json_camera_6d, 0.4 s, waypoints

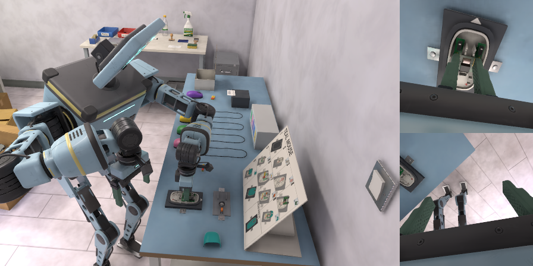R -204 176 906, -3 84 54, -53 45 -72, 110. L -52 245 1171, -3 84 55, -6 54 -84, 22. Base. Camera 1699, 3 -84 -54
{"right": {"position": [-0.204, 0.176, 0.906], "rotation": [0.847, 0.313, -0.429, -0.530, 0.446, -0.721], "gripper": 0.110}, "left": {"position": [-0.052, 0.245, 1.171], "rotation": [0.998, 0.062, -0.033, -0.062, 0.544, -0.837], "gripper": 0.022}, "base": [0.000, 0.000, 0.000]}

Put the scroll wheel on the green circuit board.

{"right": {"position": [-0.204, 0.175, 0.906], "rotation": [0.847, 0.313, -0.429, -0.530, 0.446, -0.721], "gripper": 0.110}, "left": {"position": [-0.042, 0.227, 1.156], "rotation": [0.997, 0.062, -0.033, -0.062, 0.543, -0.838], "gripper": 0.022}, "base": [0.000, 0.000, 0.000]}
